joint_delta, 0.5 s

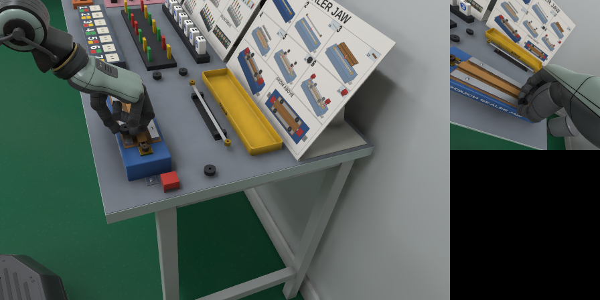R joints 15 -6 104 -2 -61 2, 527 -103 876, 0 0 -100, 96 -29 0, 14, tips 20 39 148, 31 72 150, 8 73 150, -14 51 68. Torso joints 791. Base. Camera 375 -690 1361, 42 60 -68, 86 -51 7

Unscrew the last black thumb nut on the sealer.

R597541458745423077486t499507498i499495498m500496498r500499500 B500500500
